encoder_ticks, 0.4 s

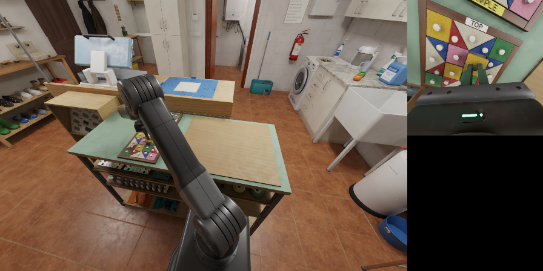R joints -54 56 58 0 66 29, 491 476 58, 0 -1 -100, 42 -91 1, 12. Torso joints 478. Base. Head 11 42. Camera -87 20 666, 73 14 -67, 20 -98 0
1437,2690,2709,2045,2796,2376,12,478,0,0,2048,2177,2525

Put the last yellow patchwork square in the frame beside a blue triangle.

1436,2694,2709,2047,2790,2376,0,478,0,0,2048,2176,2525
